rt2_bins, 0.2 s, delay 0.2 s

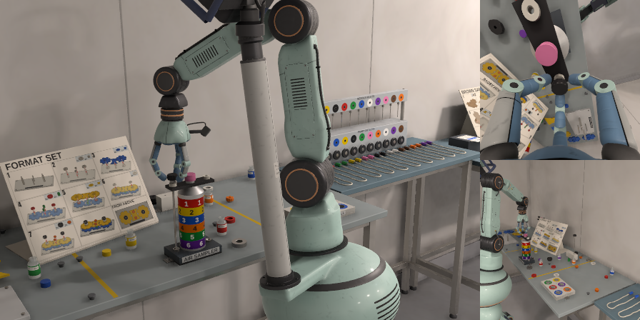R 311 128 1093, 1 5 -100, -45 89 4, 32, tips 0 -24 146, 21 12 146, -21 12 146. Base. Camera -763 1107 1539, 63 -73 -27, -76 -65 -2

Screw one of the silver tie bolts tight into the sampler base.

0 128 128 128 126 123 212 212 128 131 128 125 127 128 131 127 128 128 128 128
